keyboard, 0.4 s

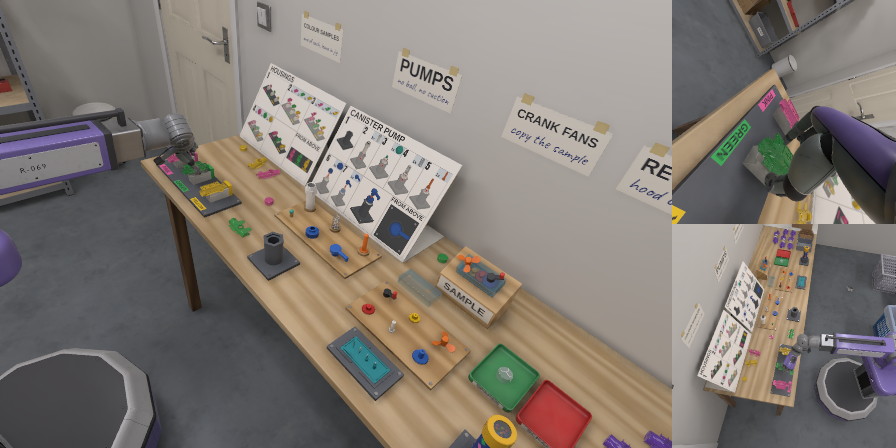R -390 683 1079, 31 91 27, -66 0 75, 24, tips 15 15 122, 15 75 123, 7 33 73, -8 30 67, -17 31 59. Base. Camera 745, 6 63 78, 100 -10 0

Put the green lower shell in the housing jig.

> a1 f12 x15
